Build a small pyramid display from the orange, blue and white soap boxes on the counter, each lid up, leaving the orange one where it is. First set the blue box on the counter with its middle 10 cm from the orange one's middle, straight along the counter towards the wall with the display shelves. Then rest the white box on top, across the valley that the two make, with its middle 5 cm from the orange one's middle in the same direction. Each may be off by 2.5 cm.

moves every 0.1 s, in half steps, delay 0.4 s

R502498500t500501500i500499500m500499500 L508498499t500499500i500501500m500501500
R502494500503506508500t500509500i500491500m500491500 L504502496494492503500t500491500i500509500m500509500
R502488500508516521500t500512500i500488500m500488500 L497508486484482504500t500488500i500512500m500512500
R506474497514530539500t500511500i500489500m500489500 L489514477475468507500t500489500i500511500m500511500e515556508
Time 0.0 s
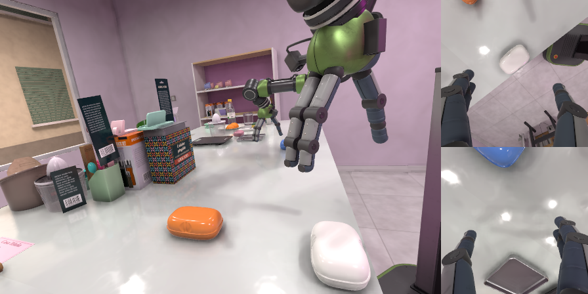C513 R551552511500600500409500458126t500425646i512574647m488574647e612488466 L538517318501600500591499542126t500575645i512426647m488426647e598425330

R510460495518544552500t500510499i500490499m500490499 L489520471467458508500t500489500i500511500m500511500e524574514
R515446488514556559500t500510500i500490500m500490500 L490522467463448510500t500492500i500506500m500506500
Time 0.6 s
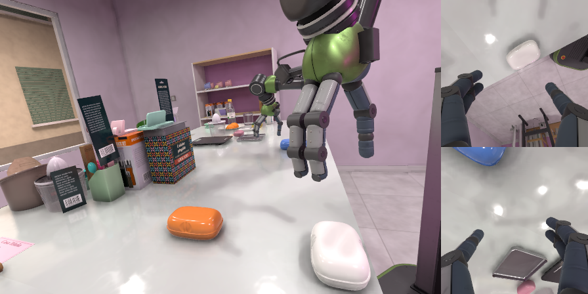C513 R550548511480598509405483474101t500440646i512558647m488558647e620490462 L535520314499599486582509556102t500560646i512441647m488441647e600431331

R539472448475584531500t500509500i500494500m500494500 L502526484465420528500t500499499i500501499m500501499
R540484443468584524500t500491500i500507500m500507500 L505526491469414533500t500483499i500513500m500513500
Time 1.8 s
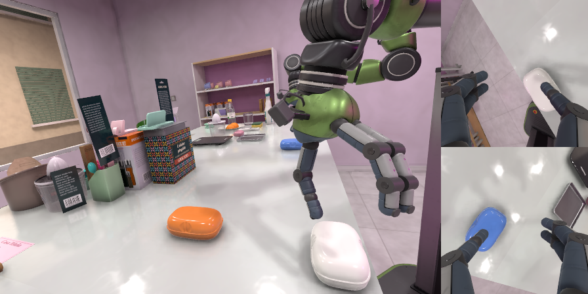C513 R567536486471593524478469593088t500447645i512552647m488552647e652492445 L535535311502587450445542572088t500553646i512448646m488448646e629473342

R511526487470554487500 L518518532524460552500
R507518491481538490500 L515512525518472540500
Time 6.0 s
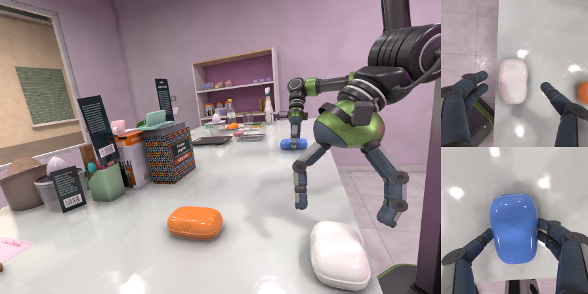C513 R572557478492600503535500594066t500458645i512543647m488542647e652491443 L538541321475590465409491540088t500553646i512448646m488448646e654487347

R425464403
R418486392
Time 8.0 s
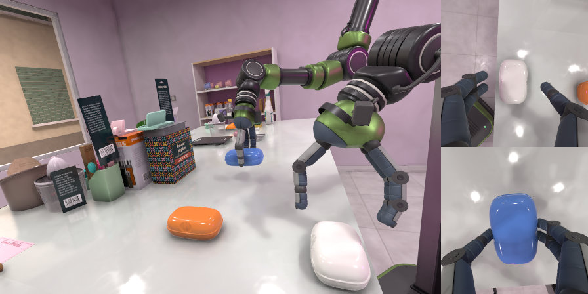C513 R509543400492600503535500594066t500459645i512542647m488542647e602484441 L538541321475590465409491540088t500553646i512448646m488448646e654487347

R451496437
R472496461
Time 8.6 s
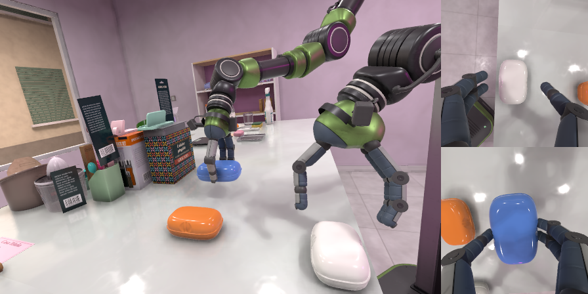C513 R493543380492600503535500594066t500459645i512542647m488542647e583470429 L538541320475590465409491540088t500553646i512448646m488448646e654487347

hold
hold
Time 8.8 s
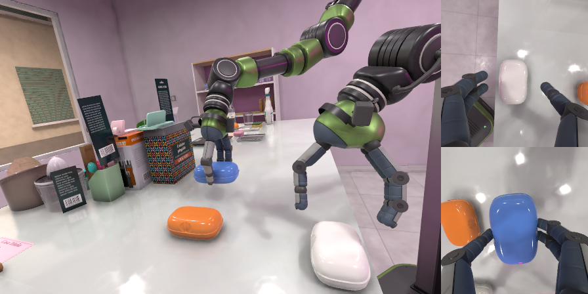C513 R492543378492600503535500594066t500459645i512542647m488542647e581468427 L538541320475590465409491540088t500553646i512448646m488448646e654487347

L502498500
R502496502e496504498 Le498506498
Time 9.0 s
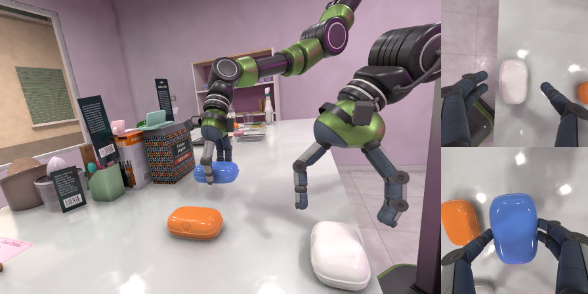C513 R492543378492600503535500594066t500459645i512542647m488542647e581468427 L539541321475590465409491540088t500553646i512448646m488448646e654487347

Re498512500 Le498512498
Re500518500 Le498518498
Re500522500 L502496500e496522498
Re500526500 Le496524498
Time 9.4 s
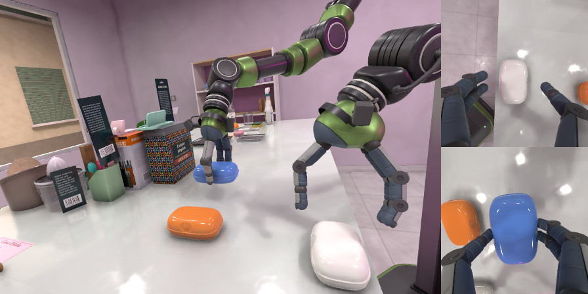C513 R492543378492600503535500594066t500459645i512542647m488542647e581468427 L538541320475590465409491540088t500553646i512448646m488448646e654487347

Re500530500 Le496528498
Re500534500 Le496532498
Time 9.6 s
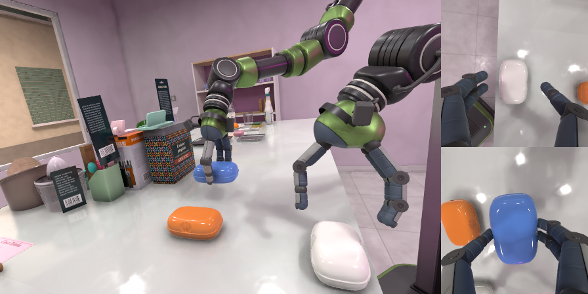C513 R492543379492600503535500594066t500459645i512542647m488542647e581470427 L539541321475590465409491540088t500553646i512448646m488448646e654489347

Re500538500 Le496536498
R504496500e500542500 Le494540499
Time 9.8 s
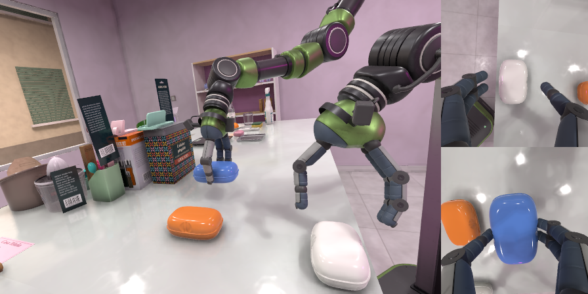C513 R492543379492600503535500594066t500459645i512542647m488542647e582472427 L539541321475590465409491540088t500553646i512448646m488448646e654491347

Re498544498 Le494544499
Re498546498 Le492546499
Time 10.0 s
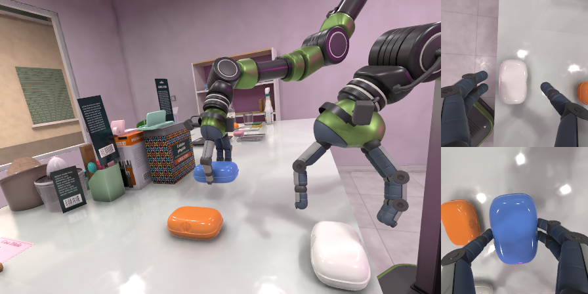C513 R492543379492600503535500594066t500459645i512542647m488542647e582473427 L539541320475590465409491540088t500553646i512448646m488448646e654492347

Re496548498 Le490548499
Re496550498 Le490550497
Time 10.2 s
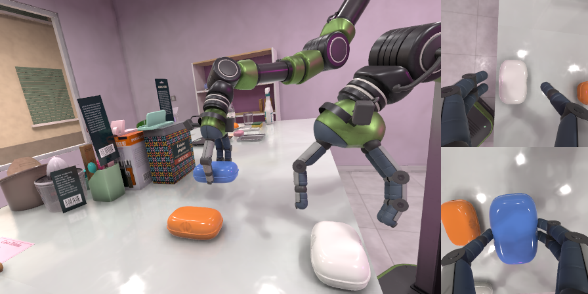C513 R492543379492600503535500594066t500459645i512542647m488542647e582477428 L539541320475590465409491540088t500553646i512448646m488448646e654495347

Re494550499 Le488550497
Re494548497 Le488550497
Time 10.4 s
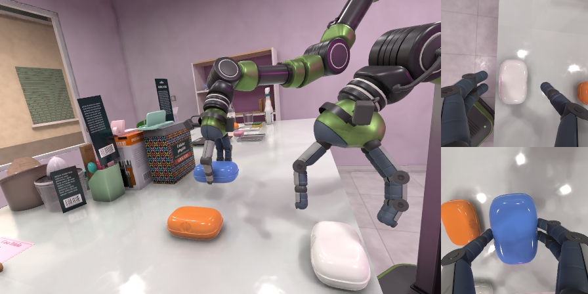C513 R492543378492600503535500594066t500459645i512542647m488542647e583481428 L539541320475590465409491540088t500553646i512448646m488448646e654498347

Re492546497 Le486548498
Re492544497 Le486548498
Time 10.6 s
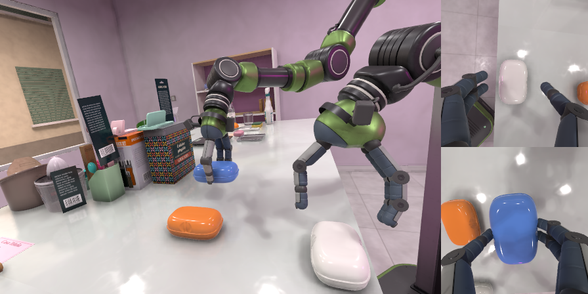C513 R492543378492600503535500594066t500459645i512542647m488542647e583485428 L538541320475590465409491540088t500553646i512448646m488448646e654502347

Re489544495 Le484548498
Re489544495 Le481548496
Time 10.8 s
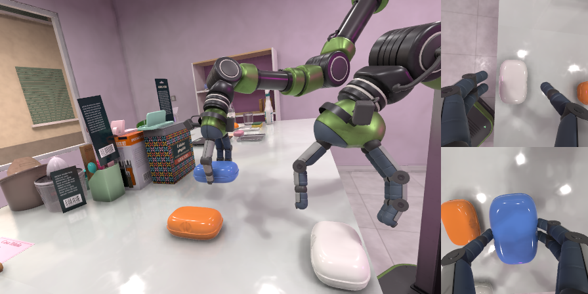C513 R492543378492600503535500594066t500459645i512542647m488542647e583490428 L538541320475590465409491540088t500553646i512448646m488448646e653507347

Re487544495 Le481548496
Re487544495 Le481548496
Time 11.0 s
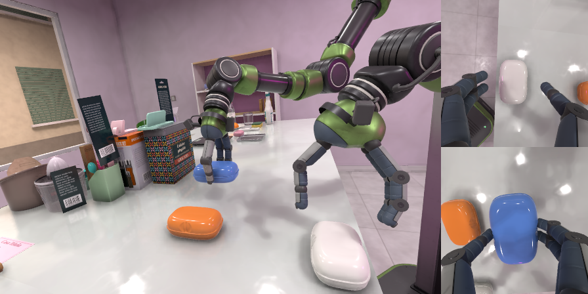C513 R492543378492600503535500594066t500459645i512542647m488542647e583494428 L539541320475590465409491540088t500553646i512448646m488448646e652511347

Re487542495 Le479546496
Re485540494 Le479544496
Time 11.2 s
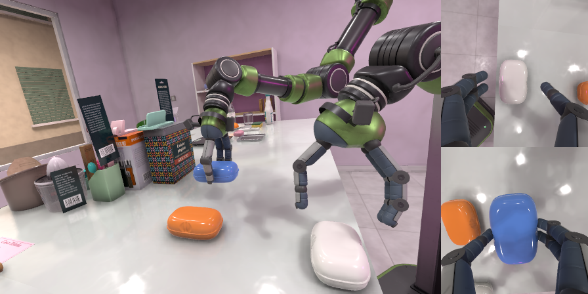C513 R492543378492600503535500594066t500459645i512542647m488542647e582498428 L538541320475590465409491540088t500553646i512448646m488448646e651515347

Re485538494 Le477544496
Re485538494 Le477544496
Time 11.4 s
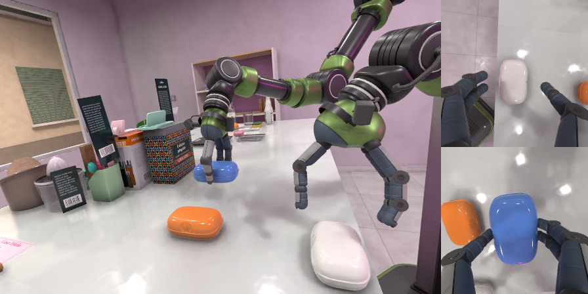C513 R492543378492600503535500594066t500459645i512542647m488542647e582502427 L538541320475590465409491540088t500553646i512448646m488448646e650519346

Re485538494 Le475544497
Re485538494 Le475542497
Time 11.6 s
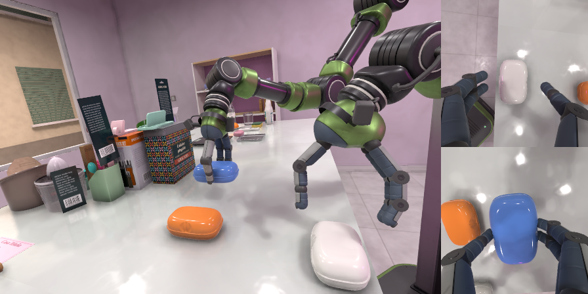C513 R492543378492600503535500594066t500459645i512542647m488542647e581507427 L538540320475590465409491540088t500553646i512448646m488448646e648524346

Re483536494 Le475542497
Re483536494 Le475540495
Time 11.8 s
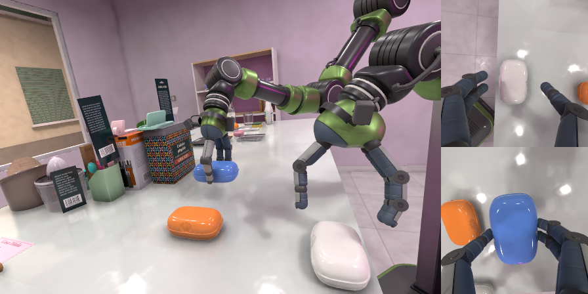C513 R492543378492600503535500594066t500459645i512542647m488542647e580511426 L538541320475590465409491540088t500553646i512448646m488448646e646528346

Re483536494 Le473540495
Re483532494 Le475536495
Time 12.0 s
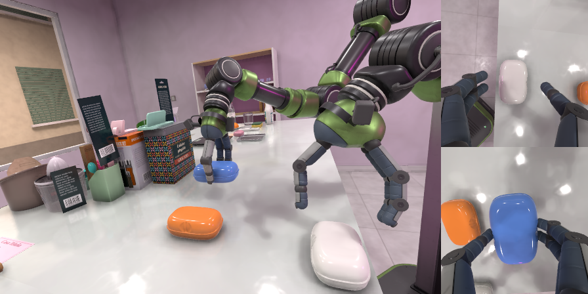C513 R492543378492600503535500594066t500459645i512542647m488542647e579513426 L538540320475590465409491540088t500553646i512448646m488448646e645530346

R502498502e485526494 Le477532496
Re487520495 Le481524496
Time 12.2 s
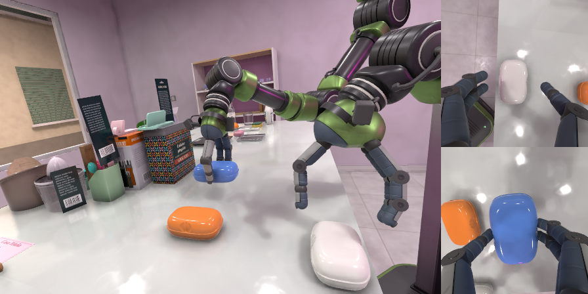C513 R492543378492600503535500594066t500459645i512542647m488542647e578516426 L538541320475590465409491540088t500553646i512448646m488448646e643533345

Re489516495 Le486520498
R502500500e491512495 L504500500e488516497
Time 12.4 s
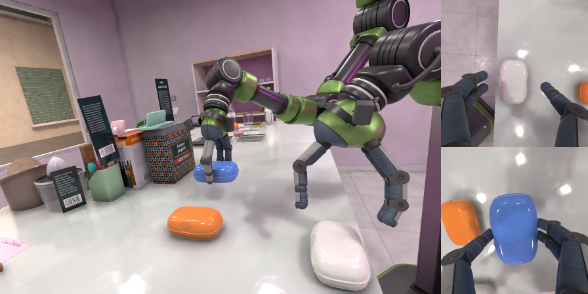C513 R492543378492600503535500594066t500459645i512542647m488542647e577519425 L538541320475590465409491540088t500553646i512448646m488448646e641537345

Re492510497 Le490514497
hold
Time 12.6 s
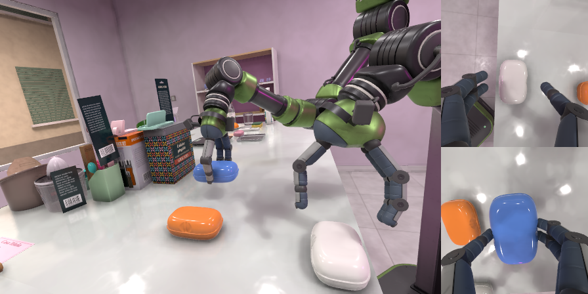C513 R492543378492600503535500594066t500459645i512542647m488542647e576522425 L538540320475590465409491540088t500553646i512448646m488448646e640540345

hold
hold
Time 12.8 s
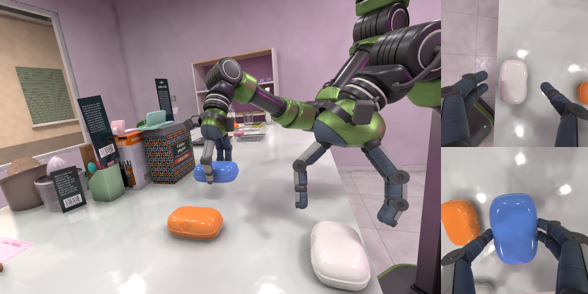C513 R492543379492600503535500594066t500459645i512542647m488542647e575524425 L538540320475590465409491540088t500553646i512448646m488448646e638542344

L502500502
hold
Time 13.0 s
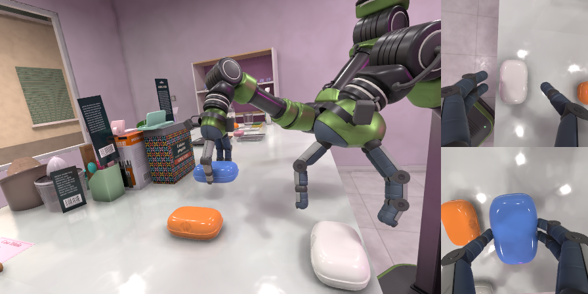C513 R492543379492600503535500594066t500459645i512542647m488542647e575525424 L539541320475590465409491540088t500553646i512448646m488448646e637543344

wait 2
R492508483500498500500 L496522500
R482520468 L490544501500498502500
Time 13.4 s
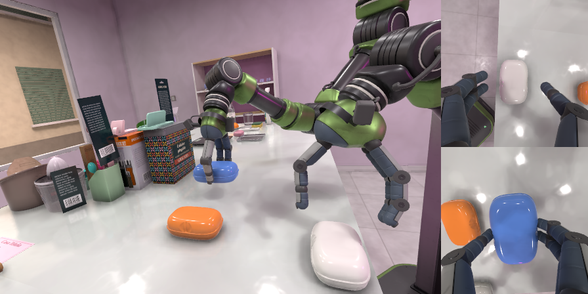C513 R492543378492600503535500594066t500459645i512542647m488542647e575525424 L539541320475590465409491540088t500553646i512448646m488448646e637543344

R480544464 L490564501
R485562473 L494568499
R494566485 L500560500500498500500
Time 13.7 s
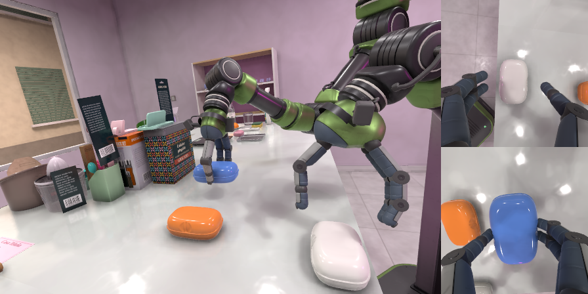C513 R492543378492600503535500594066t500459645i512542647m488542647e574525424 L538541321475590465409491540088t500553646i512448646m488448646e637543344

R501558494 L502546500
R502540498 L502528502
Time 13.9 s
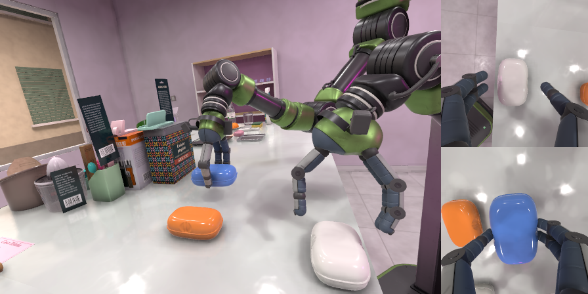C513 R490545376492600503534500594066t500459645i512542647m488542647e574524423 L537545321475590464409490539088t500553646i512448646m488448646e638544345

R502528500
R502516500
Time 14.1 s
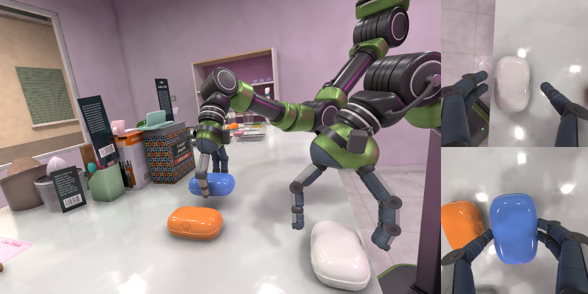C513 R489551373492600503534500594066t500459645i512542647m488542647e574523422 L537550320475590464408490539088t500553646i512448646m488448646e640545345

hold
hold
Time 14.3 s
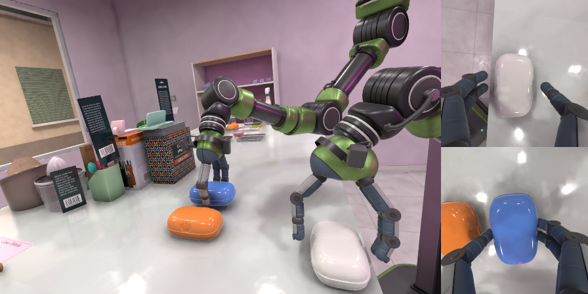C513 R489555373492600503534500594066t500459645i512542647m488542647e575524422 L537554320476590464408491538088t500553646i512448646m488448646e642546345

hold
R502500502t500506500i500495500m500495500 Lt500496500i500506500m500506500
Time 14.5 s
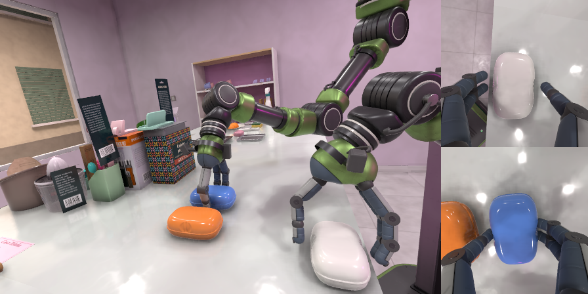C513 R489557373492600503534500594066t500459645i512542647m488542647e575525423 L537555321476590464408490538088t500553646i512448646m488448646e643546346

R502498502t500501500i500500501m500500501 L502500500
Rt500499500i500502500m500502500 L502502500t500496500
R502496502t500497500i500503500m500503500 Lt500496500i500506500m500506500
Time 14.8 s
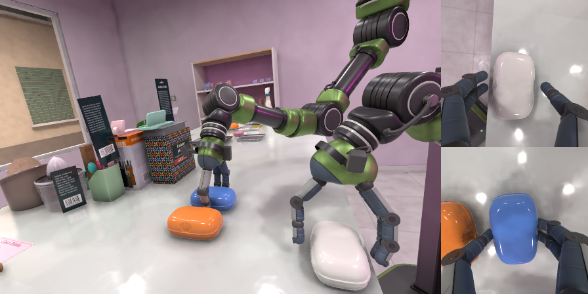C513 R489558373492600503534500594066t500459645i512542646m488542647e575525423 L537555321476590464408490538088t500553646i512448646m488448646e643546346

Rt500496500i500504500m500504500 L502502500t500495500i500506500m500506500
R502490500t500493500i500505500m500505500 L502502500
R502474500t500495500i500503500m500503500 Lt500495499i500505500m500505500
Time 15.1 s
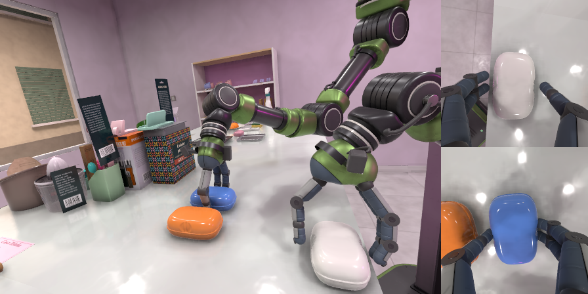C513 R489558373492600503534500594068t500458645i512543647m488543647e575525423 L537555321476590464408490538081t500550646i512452646m488452646e643546346

R504452502 L502502502t500495500i500505500m500505500
R507424507500502500500 Lt500495500i500505500m500505500
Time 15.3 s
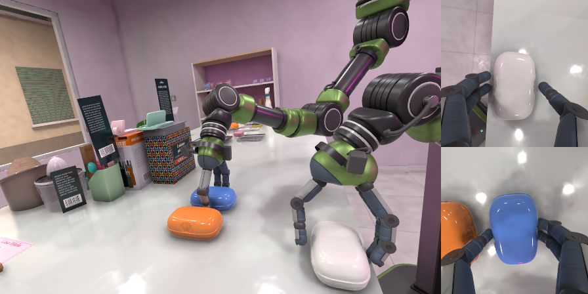C513 R489558373492600503534500594071t500456645i512545647m488544647e575525423 L537556320476590464408490538077t500549646i512455646m488455646e643547346

R512404521500504500500 L502498502t500499500i500501500m500501500
R525410550500508500500 Lt500494500i500504500m500504500
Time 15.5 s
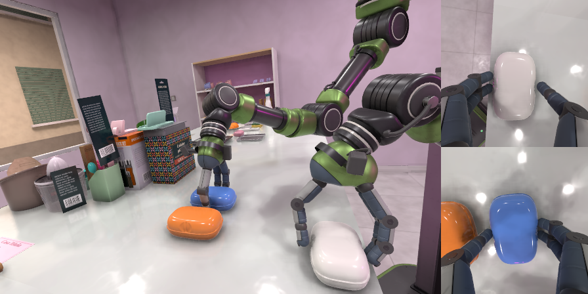C513 R489557373492600503534500594077t500453645i512548647m488547647e575525423 L537556320476590464408491538071t500546646i512458646m488458646e643547346

R541430578500512500500 L502492500t500490499i500507500m500507500
R553456603502516500500 L502468500t500487499i500509500m500509500
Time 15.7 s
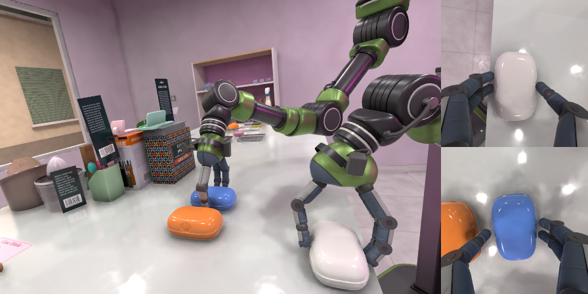C513 R489554373492600503534500594079t500451645i512548647m488548647e574524422 L537556320476590464408490538067t500544645i512460646m488459646e643547346

R559470614502518500500 L500440502i500509499m500509499
R561480618502518500500 L485410514t500488499i500510499m500510499
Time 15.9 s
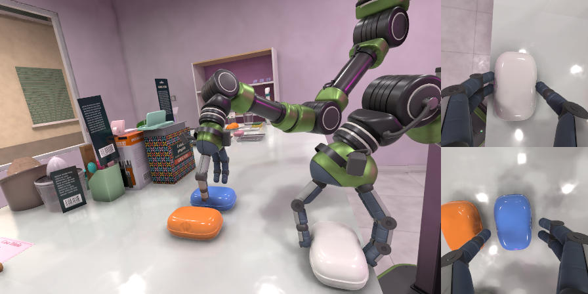C513 R490546375492600503535500593079t500451645i512548647m488548647e574523423 L537556321476590464408491538067t500544645i512460646m488460646e643547346

R561484620500518498500 L467400528
R559486614500516498500 L441416549
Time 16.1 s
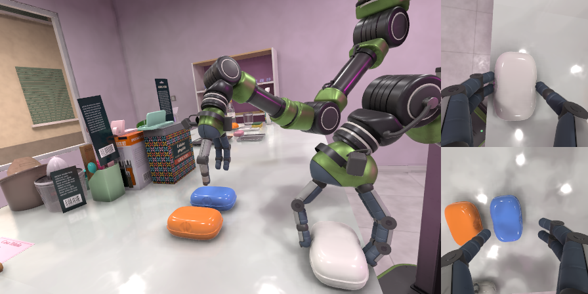C513 R492541379492600503538500593079t500451645i512548647m488548647e574525424 L537556321476590464408491538066t500543645i512460646m488460646e643547346

R554486605500514498500 L419444567
R546488588 L402472581
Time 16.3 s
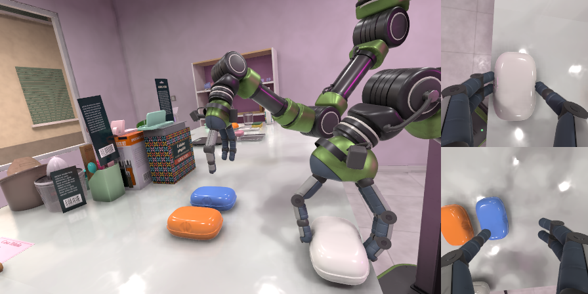C513 R496538388491600504542500591079t500451645i512548647m488548647e577529428 L537553321476590464408491538065t500542645i512460647m488460647e641546345

R538492568502506500500 L395490586
R525494544 L393498586
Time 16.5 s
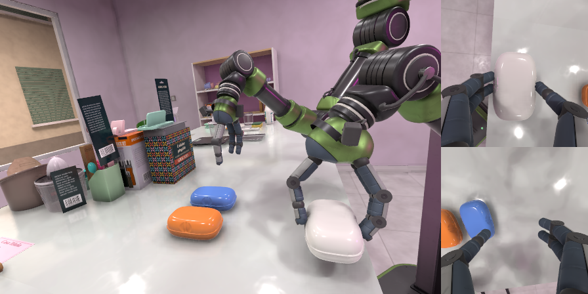C513 R501537398491600504547500588079t500451645i512548647m488548647e580533433 L535545322475590464408490539065t500542645i512461647m488460647e636543345

R514496521 L391500586
L391500586
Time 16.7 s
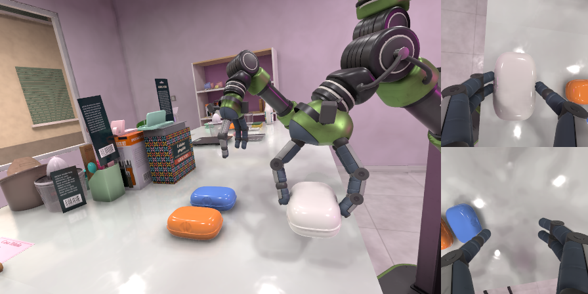C513 R507536409492600504551501586079t500451645i512548647m488548647e583537439 L527538329476590464408491538065t500542645i512461647m488460647e627536348

L393502586
L398502583
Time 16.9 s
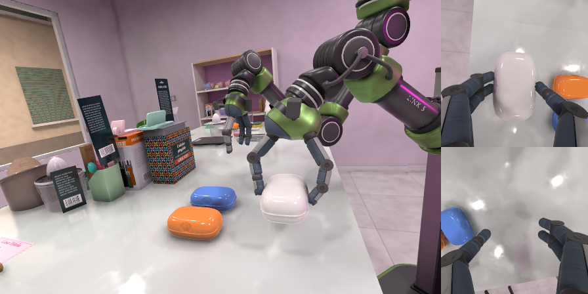C513 R509535414492600504552501585079t500451645i512548647m488548647e585539441 L518538336476590464408491538065t500542645i512461647m488460647e621531352

L406502577
L421500565
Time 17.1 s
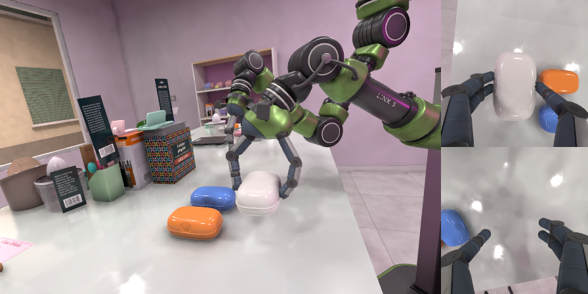C513 R510535416492600505553500585079t500451645i512548647m488548647e585539441 L508538343477590464408491538065t500542645i512461647m488460647e615525355

L437500551
L463500530
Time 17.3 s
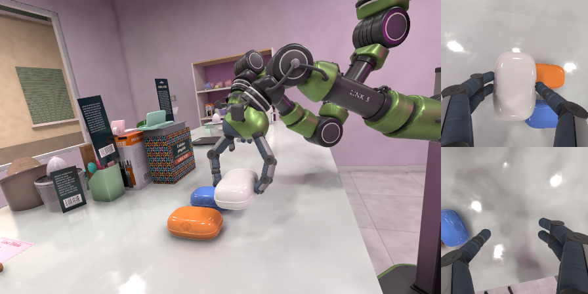C513 R510535416492600505553500585079t500451645i512548647m488548647e585539441 L502538348477590464408491538065t500542645i512461647m488460647e612521357

L484500516
L496498504500502502500
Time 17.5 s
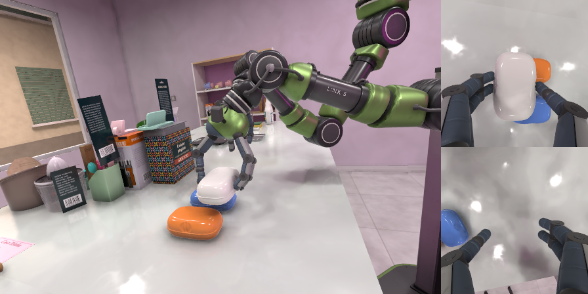C513 R510535416492600505553500585079t500451645i512548647m488548647e585539441 L493539355477590464408492538065t500542645i512461647m488460647e606513360

L502496500
hold
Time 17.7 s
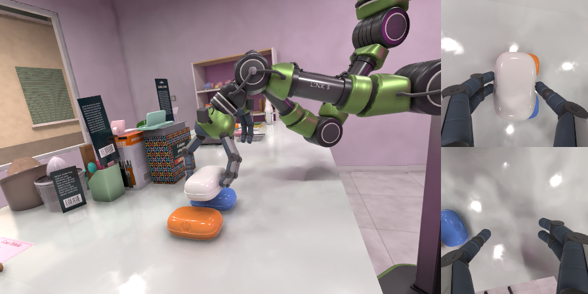C513 R510535416492600505553500585079t500451645i512548647m488548647e585539441 L487539360477590464408491538065t500542645i512461647m488460647e602504363

hold
L504500500
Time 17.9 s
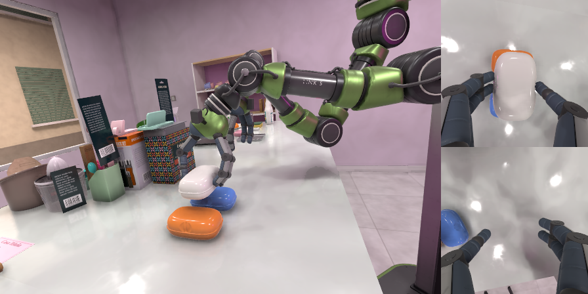C513 R510535416492600505553500585079t500451645i512548647m488548647e585539441 L485539361476590464408491538065t500542645i512461647m488460647e600500364

L504510500
L504520500
